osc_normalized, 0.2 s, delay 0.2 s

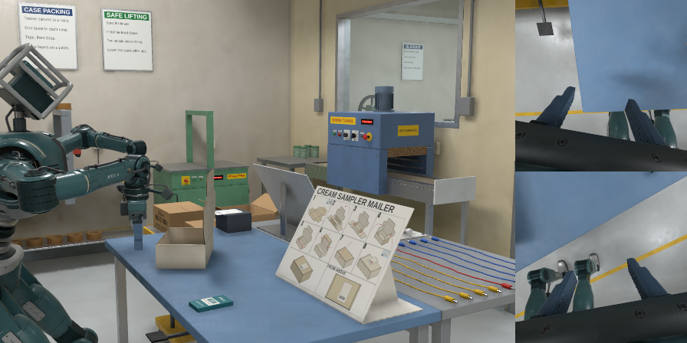R 379 -314 944, 0 0 -100, 0 -100 0, 74. L 375 306 941, -1 0 -100, 0 -100 0, 74. Base. Camera 393 -1852 1327, 20 97 -13, 98 -20 -1

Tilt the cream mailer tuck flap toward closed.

[0.000, 0.000, 0.000, 0.000, 0.000, 0.000, -0.34, 0.000, 0.000, 0.000, 0.000, 0.000, 0.000, -0.34, -0.001, 0.191, -0.088]
